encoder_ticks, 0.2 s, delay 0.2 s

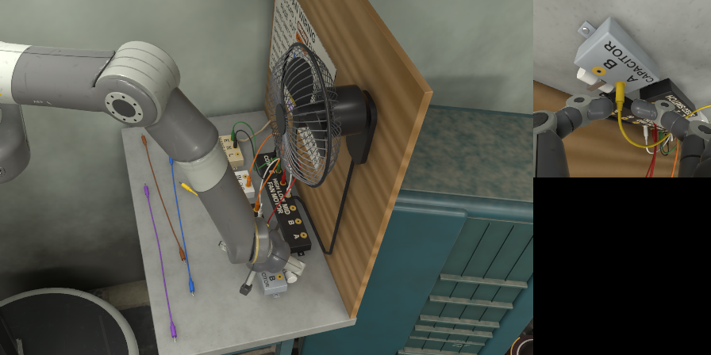R joints 41 70 7 90 58 33 122, 627 -226 54, 43 34 -84, -63 78 0, 20, tips 0 -23 157, 30 124 157, 0 21 160, -30 123 159. Torso joints 957. Base. Camera 222 -960 1211, 30 61 -73, 92 -37 7
2510,2844,2122,3070,2706,2426,3441,20,0,-23,157,30,124,157,0,21,160,-30,123,159,957,0,0,2048

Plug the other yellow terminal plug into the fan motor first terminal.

2525,2805,2121,3107,2694,2433,3440,19,0,-22,157,30,124,157,0,20,160,-30,125,157,958,0,0,2048
